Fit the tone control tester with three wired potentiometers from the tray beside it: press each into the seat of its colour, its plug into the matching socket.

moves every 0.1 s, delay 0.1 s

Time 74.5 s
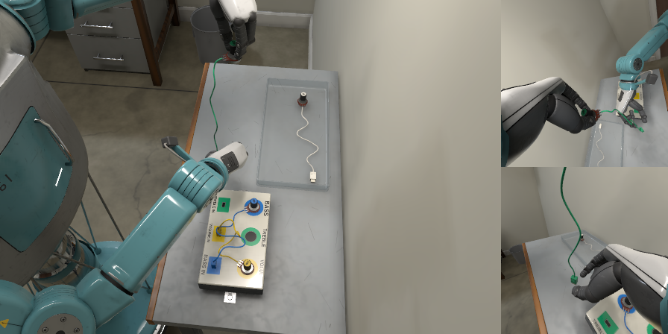C556 R483679384467580551586503552012t515527624i515566626m506543574e432651291 L494614394500600500439500579003t515467624i516442625m507455563e458615460

Lt503487496
hold
hold
hold
R500502505500501499500e502496500
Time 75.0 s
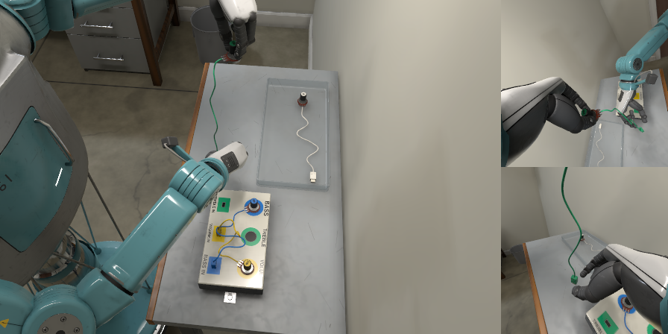C556 R483679384467580551586503551012t515527624i515566626m506543574e432651291 L494614394500600500439500579004t516467624i516442625m507455563e458615460

R499504509500502498500t500503500i500497500e502496501
R499505511501502497500t500505500i500494500e502498502
R498504511501502497500e501499502
R499502507t500504500i501494500
Rt500504500i501494500
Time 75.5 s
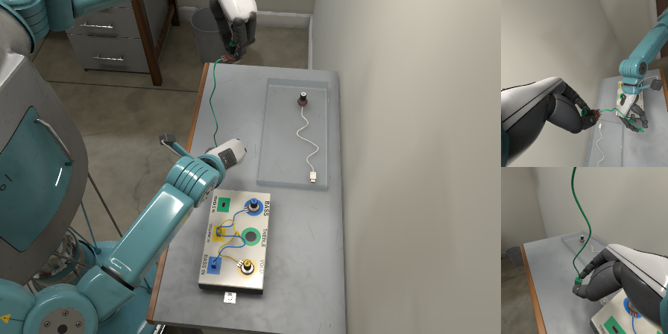C556 R483681388472580552587499549006t515532624i515561626m506543574e433649291 L494614394500600500439500579004t516467624i516442625m507455563e458615460

Rt500504500i501494500
Rt499504500i500494500
Ri500495500
Rt501505498i501494497
Rt502510496i502489495m500500497
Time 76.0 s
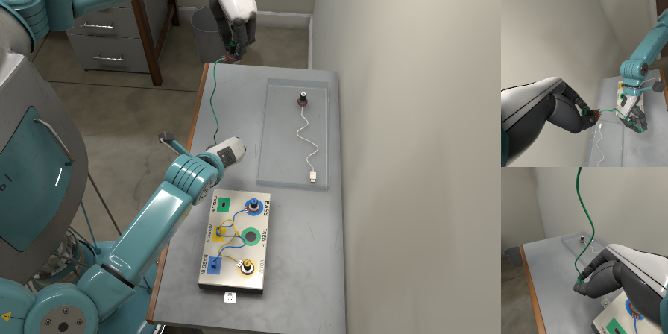C556 R483681388472580552587499549000t515535625i516556627m506543574e433649292 L494614394500600500439500579004t516467624i516442625m507455563e458615460

Rt502515494i503486493
Ri502487495m500500497
Rm500500497
Ri502486495m500500497
Rt502513496m500500497
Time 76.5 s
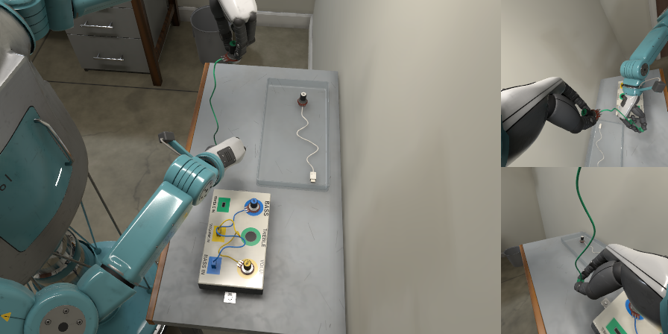C556 R483681388472580552587499549000t515536624i516555626m506544570e433649292 L494614394500600500439500579004t516467624i516442625m507455563e458615460

R497499498500502500500 L500501498500501500500
R492497495500505500500m500500497 L501503494500504500500
R484495490500509500500 L501507488500507500500
R477493484500513501500 L502513481500511499500t500487496
R474492479499518501500m500500497 L502521474499516499500
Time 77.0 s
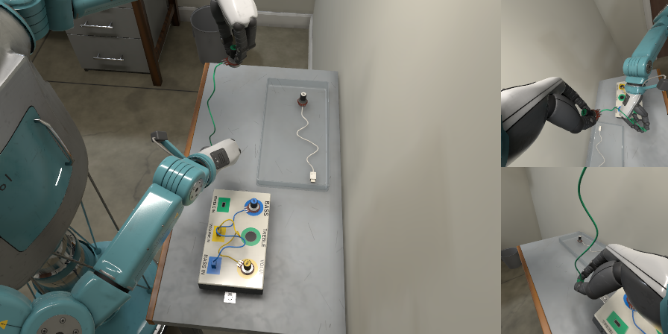C556 R478680385477580555592499540000t515536624i517554626m506544566e430653285 L494616390500600500445500583004t516467624i516442625m507455563e460617457

R476493475499522500500 L503530468499519500500
R480495472499524500500 L503538465499521500500
R486497470500525500500m500501499 L503544465499521500500
R491499470500524501500 L503548466499521500500
R493501473499523501500 L503550466499520500500
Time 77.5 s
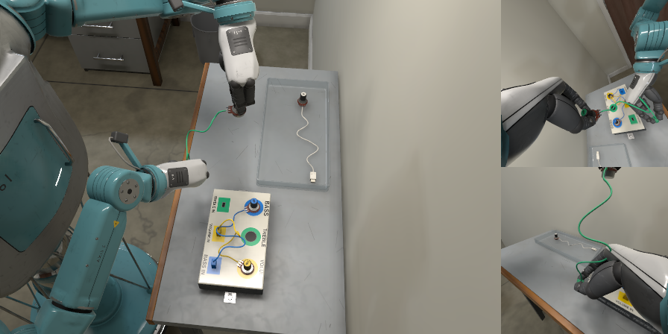C556 R469677371501581559600499500000t515536624i517554626m506544563e417664278 L496634373500600499478501597003t515467624i516442625m507455563e463629446

R494502476499520501500e487510499 L503551467499519499500
R494503480499517500500e490507499 L503552469499518499500
R495505485499513500500 L503553473499517499500
R496505490499509500500 L502553476499515500500
R496505494499505501500 L502551480499512500500
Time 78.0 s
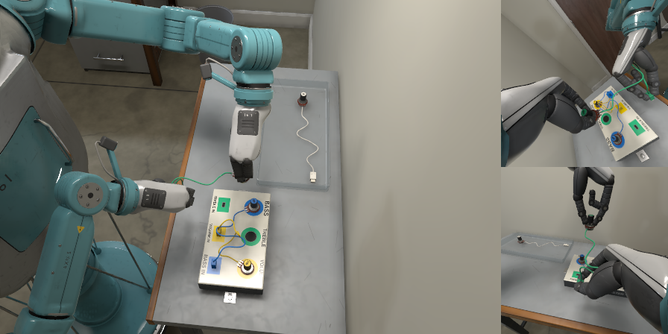C556 R467678361518581556595500469000t515536624i517554626m506545563e412668277 L498662357500600497511503599003t515467624i516442625m507455563e463641433

R497504496499503501500 L501548485500509499500
R498503498499502500500 L501543490500506499500
L501535495
R500500500500501500500 L500525498500501500500
R500500500 L500516500
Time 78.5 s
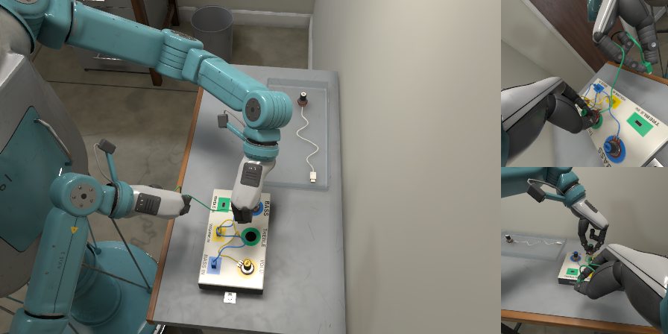C556 R466679359521582554594499465000t515536624i517554626m506545563e410669278 L498684351499600497523503597003t515467624i516442625m507455563e461648427

L500508500
L500504500
L500502500
hold
hold
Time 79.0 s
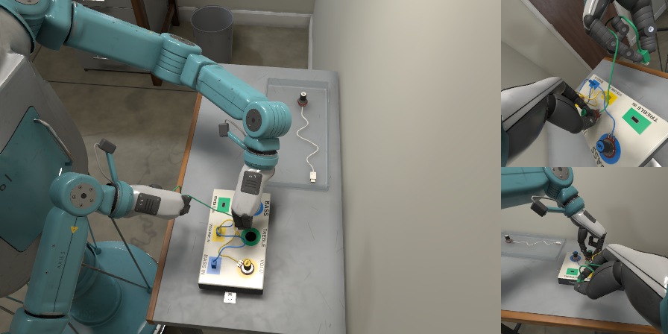C556 R466679359521582554593500464000t515536624i517554626m506545563e410669278 L498688351499600497524503597003t515467624i516442625m507455563e460649427

L500500500
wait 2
L500504499499500497500
L499508499499500494500t502487496
L499508499
L500505499
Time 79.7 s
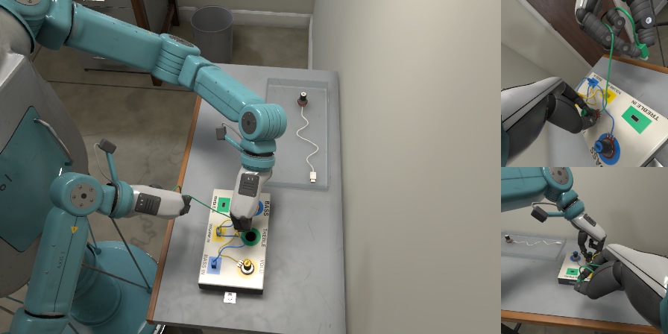C556 R466679359521582554593500464000t515536624i517554626m506545563e410669278 L498690351505600496524503597003t516467624i516442625m507455563e459650428

L502503496
L504502493
L506500492
L506500491
L506500491
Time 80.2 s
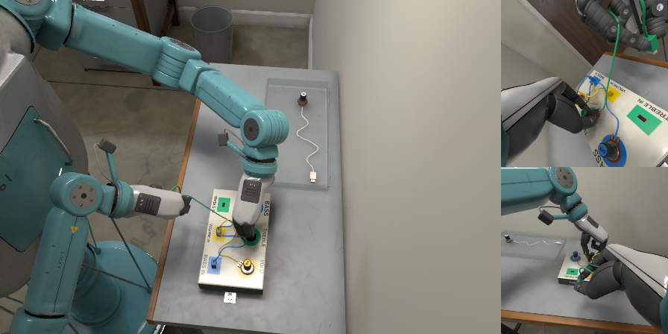C556 R466679359521582554593500464000t515536624i517554626m506545563e410669278 L500691348504600496524503597004t516467624i516442625m507455563e460650424

L505500492
L503500495
L501500498
L500500501
L499500503
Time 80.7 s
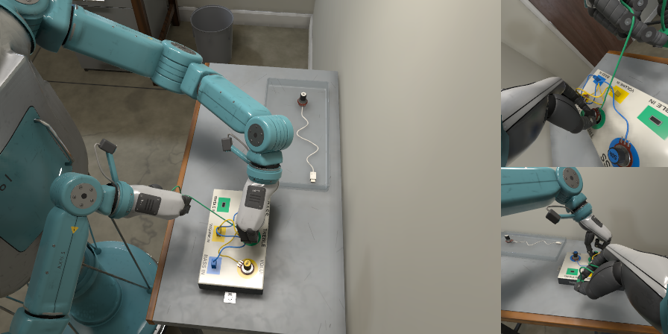C556 R466679359521582554593500464000t515536624i517554626m506545563e410669278 L501691345505600496524503597004t516467624i516442625m507455563e461649422

L499500503
hold
L500502500
L500504500
L499508502
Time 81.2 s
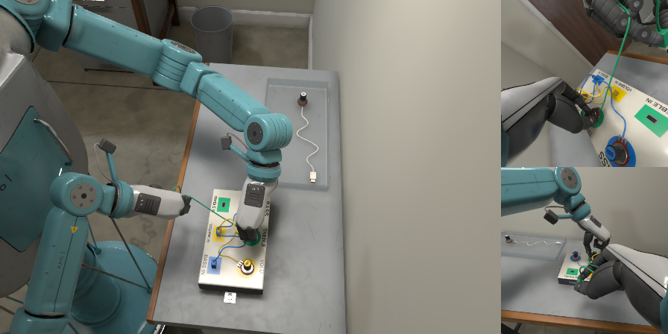C556 R466679359521582554593500464000t515536624i517554626m506545563e410669278 L501692346505600496524503597004t516467624i516442625m507455563e460650423

L499511503
L499515505
L499520507
L498523509
L496526511
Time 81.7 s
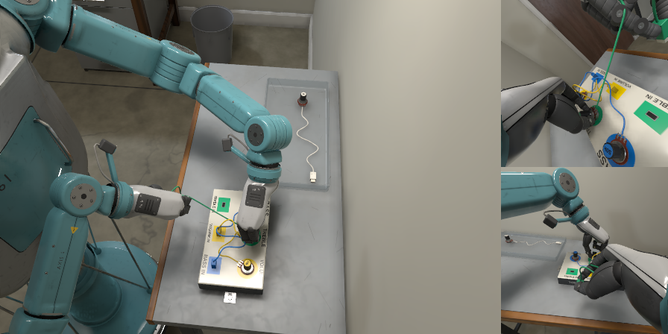C556 R466679359521582554593500464000t515536624i517555626m506545563e410669278 L502693346506600494523505597003t514465623i516441625m507455563e460651423

L496528512
hold
L495522508
L495515504
L496508501
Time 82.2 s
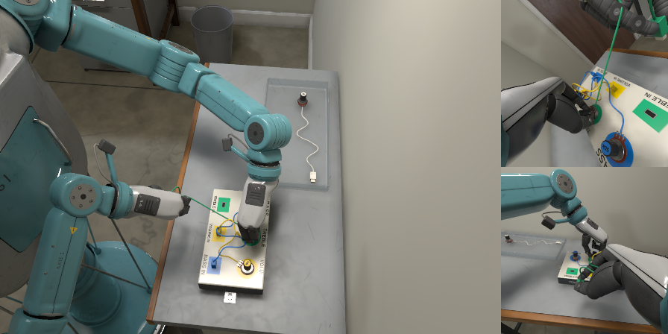C556 R466680359521582554593500464000t515536624i517554626m506545563e410669278 L502693347506600494523505597002t514464623i516440625m507455563e459651424

L496502500
L496501500
L496500500
hold
hold
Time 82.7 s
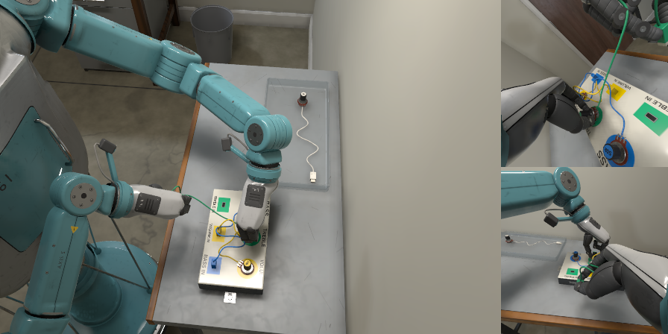C556 R466679359521582554593500464000t515536624i517554626m506545563e410669278 L501692346505600496523503597003t515466624i516441625m507455563e460650423

hold
L499508502
L499513504
L498519507
L497524510
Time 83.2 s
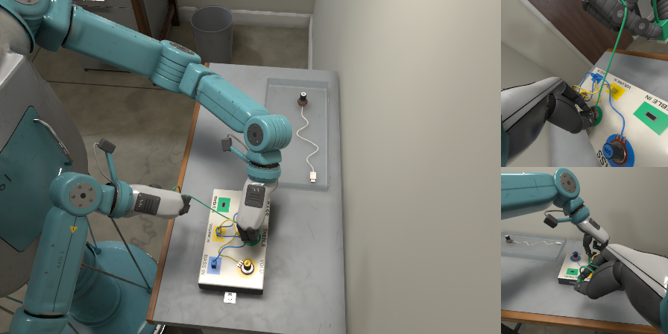C556 R465679359521582554593500464000t515536624i517554626m506545563e410669278 L502693347506600494523504597002t513465623i516440625m507455563e460651423

L496528511
L495528512
L494529512
L495528511
L495521507
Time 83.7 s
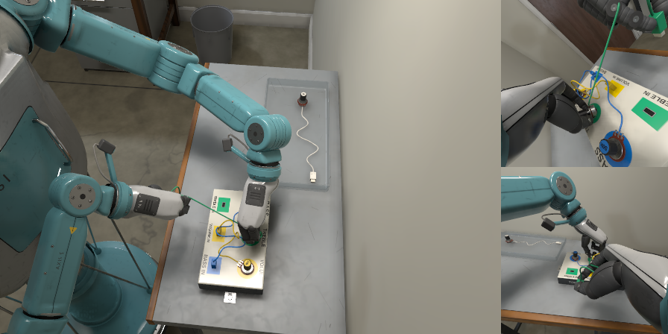C556 R465679359521582554593500464000t515536624i517555626m506545563e410669278 L502694347507599492523506597001t513463623i515439625m507455563e459652424

L495512503e501499500
L495505501
L495499499
L495497499
L497498500
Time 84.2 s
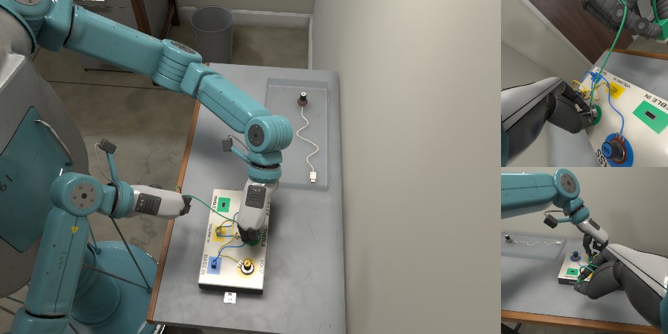C556 R465679359521582554593500464000t515536624i517554626m506545563e411669278 L501693346505600496524503597002t513465623i516441625m507455563e460650423

hold
hold
hold
L499506502
L499512504
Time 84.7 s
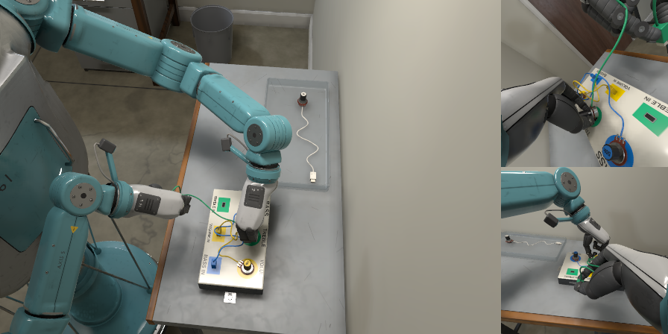C556 R466679359521582554593500464000t515536624i517554626m506545563e410669278 L501693346505600496524503597002t513465623i516441625m507455563e460650423

L499517507
L498522510
L498523511t503495499
L499524512
L500525512t503501501
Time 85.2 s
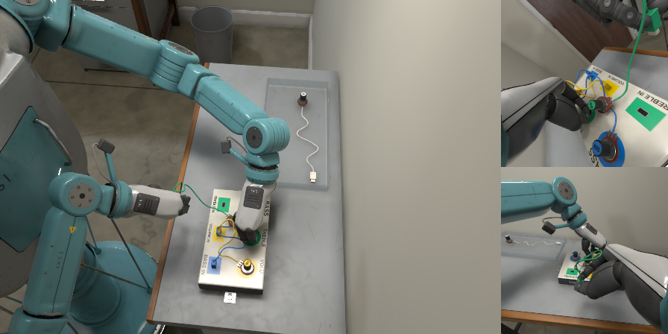C556 R465679359521582554593499464000t515536624i517554626m506545563e410669278 L501696348506600494524505597000t513452619i517445624m507455563e459652424

L500523510
L500514505
L500503500
L500495497
L500489496
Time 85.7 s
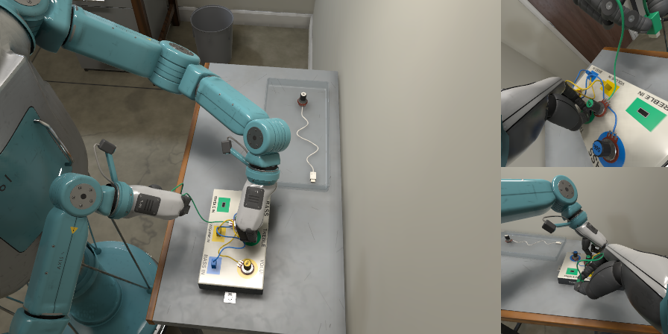C556 R466679359521582554593500464000t515536624i517554626m506545563e410669278 L501696347504600496524503597000t513455620i517446624m507455563e460651423

L500489497t503498500
L500494498t501506503i499496502m500501511
Lt501503503i499498502
Li499499502
Lt501498501i500503501
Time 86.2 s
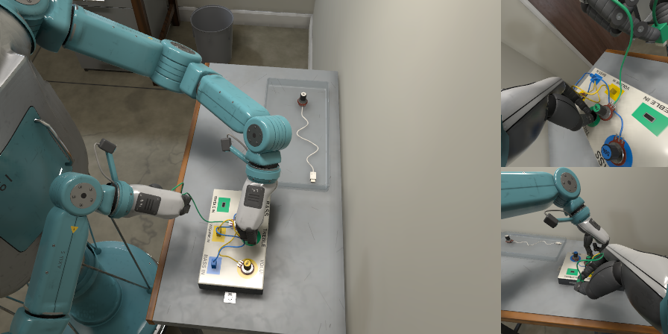C556 R466679359521582554593500464000t515536624i517554626m506545563e410669278 L501693347505600496524503597000t515461624i516445626m507456574e460650423

Lt501496500i501505499
Lt500495500i501506498
Lt500495500i501506498
L500500500t500494500i500504499
R500500500 L500498500500499500500t500504499i499495500
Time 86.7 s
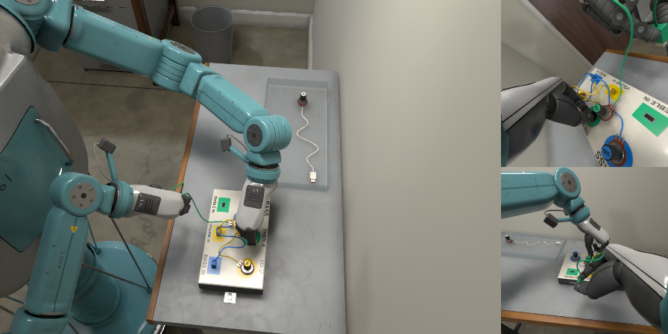C556 R466679359521582554593500464000t515536624i517554626m506545563e410669278 L501693347505600496524503597000t515459625i516447626m507456574e460650423

L500494500500496500500t501510499i499490500
L499489501500492501500t501514499i499487500
L498484503501486501500
L496481504501481502500t500507500
L493484506500477502500
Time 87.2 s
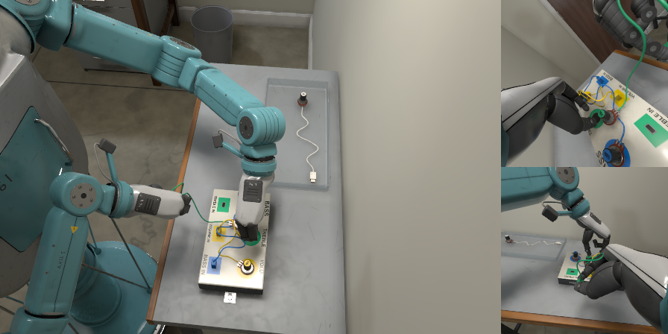C556 R466679359521582554593500464000t515536624i517554626m506545563e410669278 L500686348504600498505502600012t515472625i515434626m507456574e460650428

L491489508500474502500
L490493510501473503500
L491495509501476503500
L493498507500483502500
L496499504500490501500
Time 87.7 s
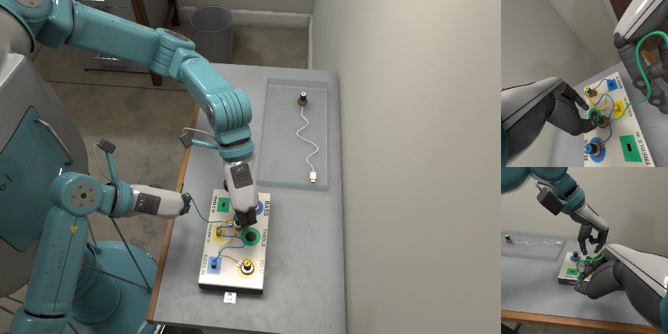C556 R466679359521582554593500464000t515536624i517554626m506545563e410669278 L495682352501600500463501593013t515473625i515434626m507456574e455652436

L498500502500495500500
L499500501500497500500
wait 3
L500500500
hold
hold
L500504500
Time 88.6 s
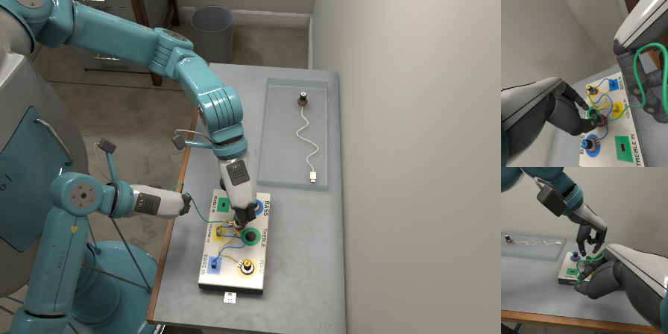C556 R466679359521582554593500464000t515536624i517554626m506545563e410669278 L495682352500600500458501591013t515473625i515434626m507456574e454653437

L500509500
L500515500501500501500
L500518500
L500515500
L500509500t500496500i500505500
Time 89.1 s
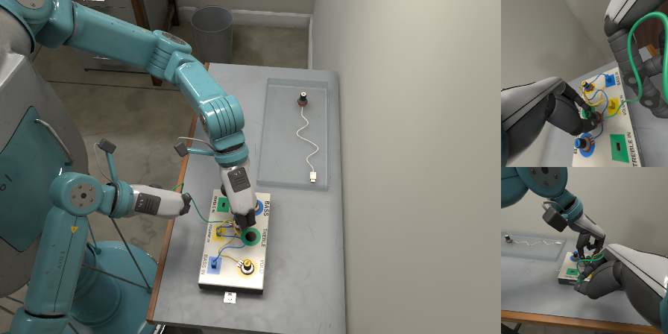C556 R466679359521582554593500464000t515536624i517554626m506545563e410669278 L495690353500600500458499591013t515473625i515434626m507456574e453655436

L500505500t499494500i500507500
L500504500t500494500i501507500
Lt500495500i501508500
Lt500499499i500503499
Lt501494498i501508497m500500499
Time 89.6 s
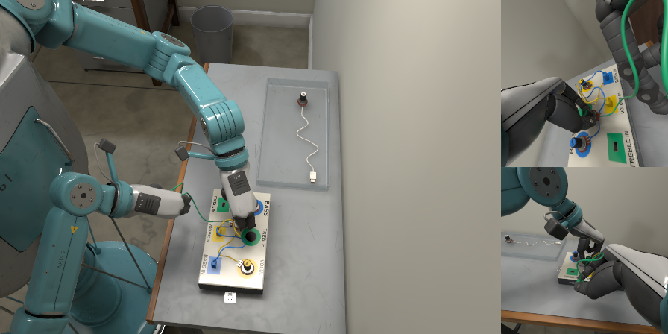C556 R466679359521582554593500464000t515536624i517554626m506545563e410669278 L495691353500600500458499591005t515468625i516440627m507456574e452656436

Lt501488496i502512495m500500497
Lt502484495i503515495
Li502514495m500500497
Lm500500497
Lm500500497
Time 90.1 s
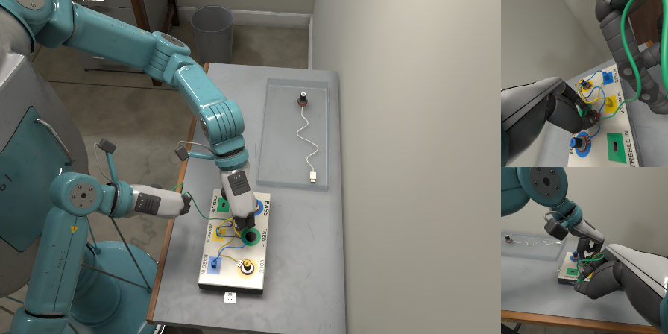C556 R466679359521582554593500464000t515536624i517554626m506545563e410669278 L495691353500600500458499591003t515467624i516442626m507456570e452656436

Lm500500497
L500498500
L501496499m500500497
L503494497500503500500
L506493494500508500500
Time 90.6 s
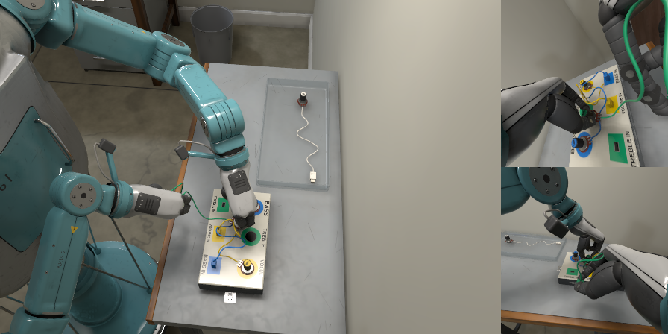C556 R466679359521582554593500464000t515536624i517554626m506545563e410669278 L495689352500600500460499592003t515467624i516442626m507456566e453655436

L509494490500514500500m500500497
L512496488500520500500
L511499489500520500500
L508500492500514500500
L504500495500508500500
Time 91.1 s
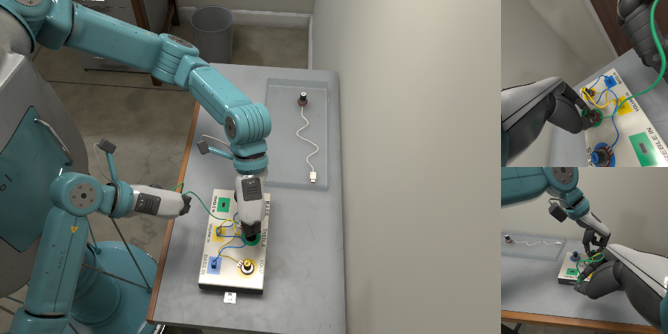C556 R466679359521582554593500464000t515536624i517554626m506545563e410669278 L500688347499600501487499599003t515467624i516442626m507456563e459651428

L502500498500504500500
L501500499500502500500
L501500499500501500500
hold
hold
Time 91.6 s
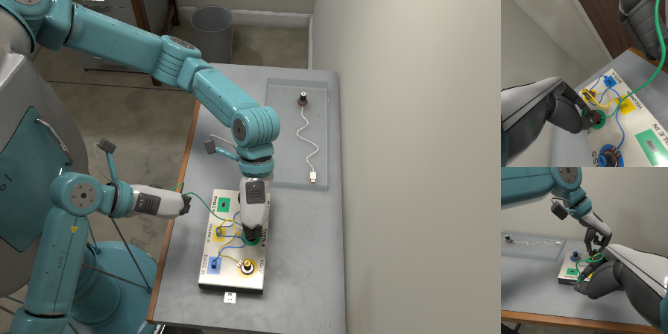C556 R466679359521582554593500464000t515536624i517554626m506545563e410669278 L501688346499600501492499600003t515467624i516442626m507456563e460650426

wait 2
L500503500499501499500
L500506500498501498500
L500506500
L500505500
L500505500
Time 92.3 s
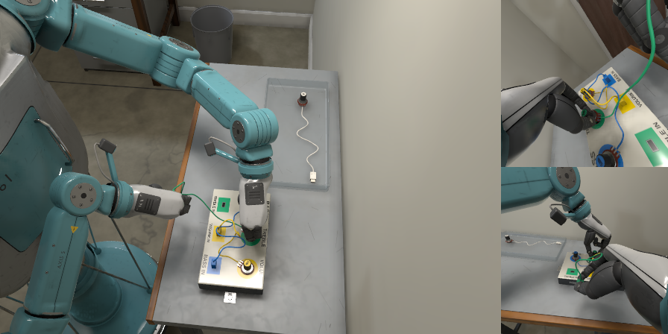C556 R466679359521582554593500464000t515536624i517554626m506545563e410669278 L501690346501600499493501600003t515467624i516442626m507456563e459651427

L500506500
L500508502
L499511503
L498515505
L498519507501500500500
